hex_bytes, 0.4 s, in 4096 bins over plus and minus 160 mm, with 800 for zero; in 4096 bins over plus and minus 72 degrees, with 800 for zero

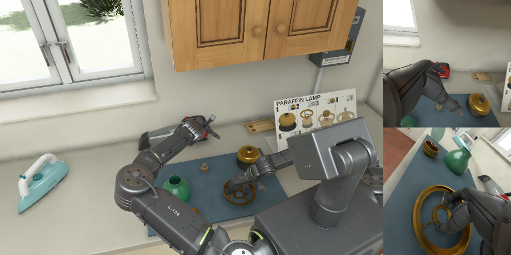R 152 1004 773, 0 100 0, -97 0 25, 45, tips 12 9 105, 20 68 106, 6 65 105, -8 34 56, -18 33 50. L 41 722 865, 63 71 32, 46 0 -89, 60, tips 13 11 103, 13 -88 104, 6 -36 63, -8 -33 56, -18 -33 50. Base. Camera 1030, -3 63 77, 100 5 0

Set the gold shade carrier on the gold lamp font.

8008008008008008007447FF7C68008017DE80180082080180080080080080080080080080080080080041C800800800800800800800800800800800800800800800800800800
